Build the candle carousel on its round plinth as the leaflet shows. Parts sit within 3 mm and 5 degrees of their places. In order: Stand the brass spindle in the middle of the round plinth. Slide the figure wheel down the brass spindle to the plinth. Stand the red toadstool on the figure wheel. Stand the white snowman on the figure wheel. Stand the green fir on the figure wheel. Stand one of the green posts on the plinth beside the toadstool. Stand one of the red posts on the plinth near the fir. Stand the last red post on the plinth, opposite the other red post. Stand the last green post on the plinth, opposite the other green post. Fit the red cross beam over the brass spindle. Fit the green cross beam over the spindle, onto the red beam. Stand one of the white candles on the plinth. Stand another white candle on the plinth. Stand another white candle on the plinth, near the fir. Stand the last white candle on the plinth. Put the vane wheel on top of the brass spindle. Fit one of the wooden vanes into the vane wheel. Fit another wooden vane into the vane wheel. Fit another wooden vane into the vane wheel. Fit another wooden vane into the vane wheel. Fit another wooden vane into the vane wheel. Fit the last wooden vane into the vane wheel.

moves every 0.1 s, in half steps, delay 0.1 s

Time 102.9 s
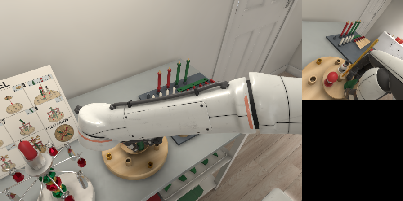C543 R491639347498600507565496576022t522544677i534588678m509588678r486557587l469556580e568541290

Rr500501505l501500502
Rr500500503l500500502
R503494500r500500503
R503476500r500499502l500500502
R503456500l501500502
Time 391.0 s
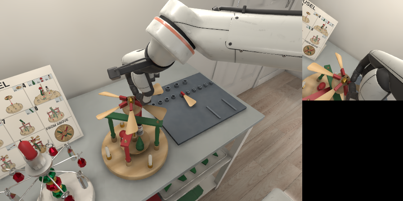C543 R491597358500600505455496589000t524554655i527578657m510564589r486561579l468559572e603532281

Rt502506497i501495497
Rt500501500i500499500
Rt500499500i500501500
Rt500498500i500502500
Rt500497500i500503500
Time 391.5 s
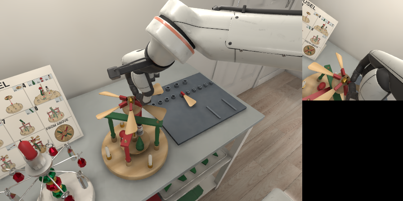C543 R491597358501600505454496589000t525554655i527578657m510564589r486561579l468559572e603532281

Rt500496500i499505500m500499505r500499502l500499502
Rm500498510r500497509l500499505
Rm499498512r500498506l501498505
Rm499499510l502498508
Rm500500503r500497505
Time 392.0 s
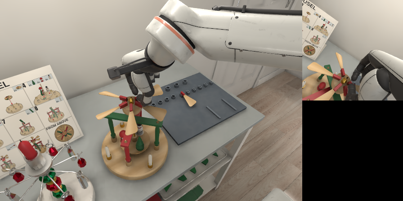C543 R491597358501600505454496589001t524550655i526583657m509561600r486559586l469557577e603532281

Rm500500503r500497505l500501504
Rm500501503r500498505l500500503
Rr500500503
Rr500501502
Rm500500501r500501502l501499501
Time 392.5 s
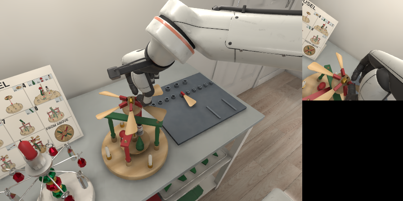C543 R491597358501600505454496589002t524550655i526584657m509562605r486556592l469556584e603532281

R503490500
R504472501
R508456506500504500500
R517456520500512500500
R526468535500522500500
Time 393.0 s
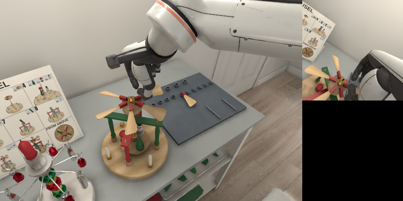C543 R493589360501600505458496591002t524550655i526584657m509562605r486557594l470555585e603532282

R534482547497530500500
R540494555497534500500
R542504559500536500500
R541510557501536498500
R541514557500536497500
